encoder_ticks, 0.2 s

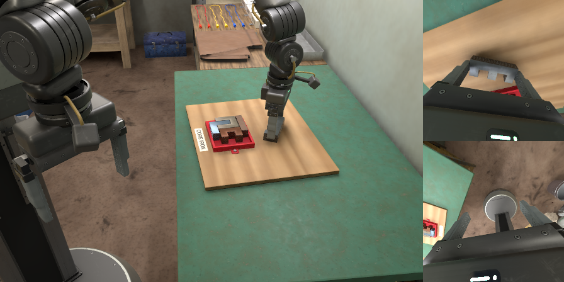R joints 138 -9 -131 103 -32 37 -157, 456 8 253, 0 0 -100, 0 -100 0, 110. L joints -47 115 4 100 -43 10 -41, 384 597 42, 0 0 -100, 39 -92 0, 97. Torso joints 734. Base. Camera 839 -145 599, -56 59 -58, 73 68 -1
3620,1949,555,3223,1681,2466,265,110,1518,3360,2093,3187,1562,2160,1582,97,734,0,0,2048

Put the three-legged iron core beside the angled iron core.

3621,1951,556,3226,1682,2464,266,110,1551,3360,2079,3199,1547,2164,1573,87,734,0,0,2048
